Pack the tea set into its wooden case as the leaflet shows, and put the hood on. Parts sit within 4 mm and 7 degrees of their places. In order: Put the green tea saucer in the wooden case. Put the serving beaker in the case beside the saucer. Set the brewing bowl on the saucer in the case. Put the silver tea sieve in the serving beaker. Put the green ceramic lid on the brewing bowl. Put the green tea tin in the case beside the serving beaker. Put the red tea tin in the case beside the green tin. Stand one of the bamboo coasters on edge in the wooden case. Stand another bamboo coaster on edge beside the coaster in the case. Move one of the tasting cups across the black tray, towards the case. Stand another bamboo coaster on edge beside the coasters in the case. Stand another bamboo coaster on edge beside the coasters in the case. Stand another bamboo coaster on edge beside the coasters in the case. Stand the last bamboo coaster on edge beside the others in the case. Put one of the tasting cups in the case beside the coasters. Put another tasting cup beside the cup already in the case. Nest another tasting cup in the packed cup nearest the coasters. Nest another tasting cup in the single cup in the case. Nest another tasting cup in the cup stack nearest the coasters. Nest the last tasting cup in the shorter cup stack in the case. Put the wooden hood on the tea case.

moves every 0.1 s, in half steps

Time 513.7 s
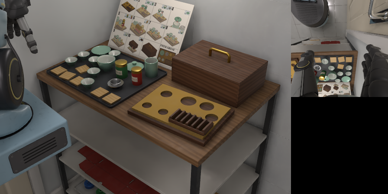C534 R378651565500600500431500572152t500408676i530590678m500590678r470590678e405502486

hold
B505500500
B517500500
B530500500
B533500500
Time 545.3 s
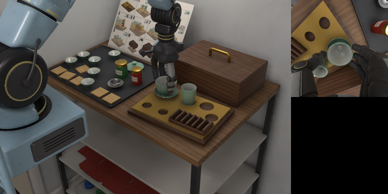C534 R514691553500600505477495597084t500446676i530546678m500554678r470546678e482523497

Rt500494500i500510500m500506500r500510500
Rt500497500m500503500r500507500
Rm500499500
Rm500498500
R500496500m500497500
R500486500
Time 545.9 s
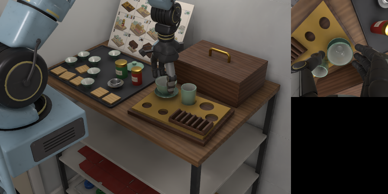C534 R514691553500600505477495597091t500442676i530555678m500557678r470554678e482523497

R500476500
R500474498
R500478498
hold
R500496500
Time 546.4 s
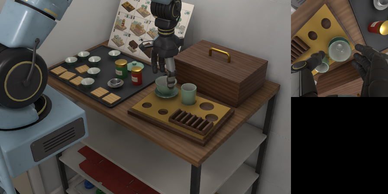C534 R514686553500600505477495597090t500442676i530555678m500555678r470555678e480520495

hold
hold
R479490509500494500500t500503500i500496500m500497500r500497500
R455482522500488502500t500505500i500495500m500495500r500495500
R429482535500482500500m500495500e458486515
R412490543500478500500t500502500i500499500m500499500r500499500e452490526
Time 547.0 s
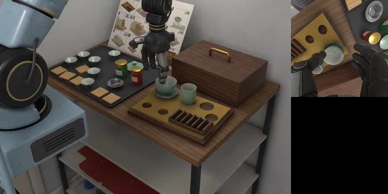C534 R504683558499600505468495594082t500446676i530550678m500551678r470550678e476518496

R401496549498474500500t500508500i500496500m500496500r500496500e452496530
R401498549498472502500t500501500i500499500m500499500r500499500e456500528
R401500549500470502500t500505500i500497500m500497500r500497500e458502529
R401502549500470500500t500499500i500501500m500500499r500501500e460504531
R403512548500472500500m500500499e463512535
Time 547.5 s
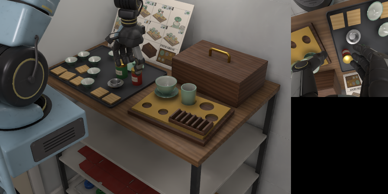C534 R477683571498600504444496583076t500450676i530549678m500549678r470549678e463518504

R405524546498474502500m500501500r500501500
R424544538500476502500
R444558529500480500500
R470558512500486500500
R489546505500492500500
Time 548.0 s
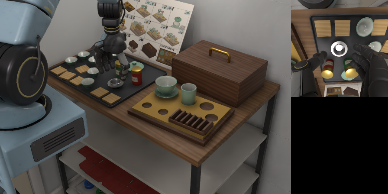C534 R462695578498600502431497572078t500449676i530549678m500550678r470549678e458526515

R500524500502496500500
hold
hold
hold
R500500500
R500506500
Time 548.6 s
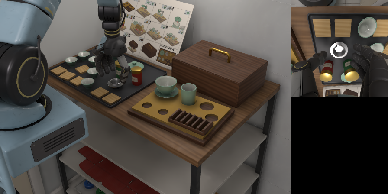C534 R462697578497600502430496571078t500449676i530549678m500550678r470549678e458528516

R500518500
R502528500
R500532500
R500530500
R500524500
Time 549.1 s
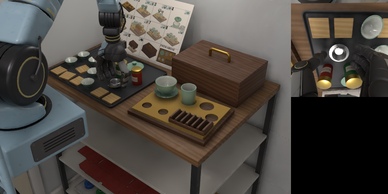C534 R462704578497600502430496571078t500449676i530549678m500550678r470549678e459533520

R500516498
R500508498
hold
hold
Rt500502500i500498500m500498500r500498500
Rt500505500i500495500m500495500r500495500
